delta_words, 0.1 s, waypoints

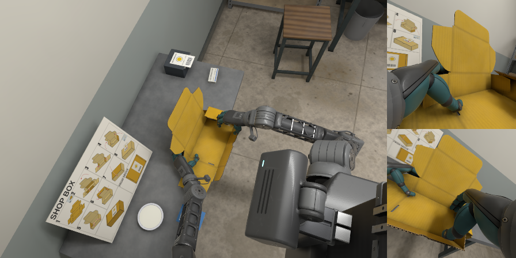R 67 1080 535, -17 98 4, -85 -17 50, 60, tips 15 10 124, 21 84 125, 4 86 125, -12 85 121. L -111 1149 456, 22 56 80, 79 38 -48, 61, tips 20 -11 124, 22 -86 125, 4 -86 125, -12 -87 122. Base. Camera 1973, -7 89 45, 100 8 0

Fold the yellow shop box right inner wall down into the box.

R right 3 down 1 near 4 tipnear 1 cw 2 open 9t500492500i500507500m500506500r500512500 L right 5 down 11 near 4 tipleft 1 open 11t479511495i499501500m500500500r500500500 B500500500
